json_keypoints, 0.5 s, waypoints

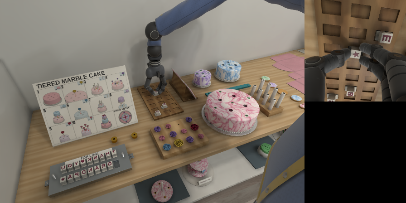R 768 -485 890, 0 0 -100, -52 -85 0, 16, tips 0 -20 176, 15 18 178, -15 19 178. Camera 244 271 1563, 46 -62 -64, -82 -57 -3
{"arm": {"points": [768.3, -485.3, 1009.6, 777.9, -469.4, 889.6, 758.9, -500.4, 889.5], "thumb": [0.0, -20.1, 176.5], "index": [15.2, 18.3, 178.2], "middle": [-15.2, 19.3, 178.1]}}

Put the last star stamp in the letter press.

{"arm": {"points": [763.0, -478.7, 1038.0, 769.6, -469.3, 918.1, 758.0, -487.9, 918.0], "thumb": [0.0, -15.8, 175.1], "index": [15.2, 16.1, 177.6], "middle": [-15.2, 15.6, 177.5]}}
